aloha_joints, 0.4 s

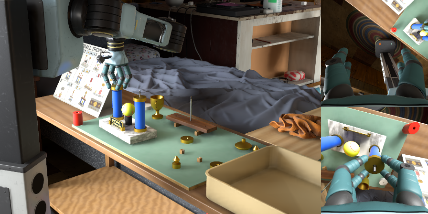R joints 69 29 -79 93 72 -91 -7, 475 -84 175, 0 0 -100, 34 94 0, 26, tips 19 -20 130, 19 21 131, -19 21 130, -19 -21 131. L joints 125 58 -98 109 -65 104 -37, 410 238 443, 0 0 -100, 0 -100 0, 112, tips 19 66 131, 19 -66 131, -19 -66 131, -19 66 131. Torso joints 777. Base. Camera -1089 -791 654, 90 31 -31, 32 -95 0
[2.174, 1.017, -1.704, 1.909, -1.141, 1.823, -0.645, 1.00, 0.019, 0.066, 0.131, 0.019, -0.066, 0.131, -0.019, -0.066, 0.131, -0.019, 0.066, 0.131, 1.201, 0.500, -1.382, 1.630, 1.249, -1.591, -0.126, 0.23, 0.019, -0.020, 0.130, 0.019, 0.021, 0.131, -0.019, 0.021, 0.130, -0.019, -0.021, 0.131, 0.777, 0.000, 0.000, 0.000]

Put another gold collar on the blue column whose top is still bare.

[2.174, 1.016, -1.704, 1.908, -1.141, 1.823, -0.645, 1.00, 0.019, 0.066, 0.131, 0.019, -0.066, 0.131, -0.019, -0.066, 0.131, -0.019, 0.066, 0.131, 1.190, 0.499, -1.388, 1.623, 1.238, -1.578, -0.129, 0.10, 0.018, -0.010, 0.127, 0.020, 0.004, 0.125, -0.018, 0.006, 0.125, -0.018, -0.004, 0.125, 0.777, 0.000, 0.000, 0.000]
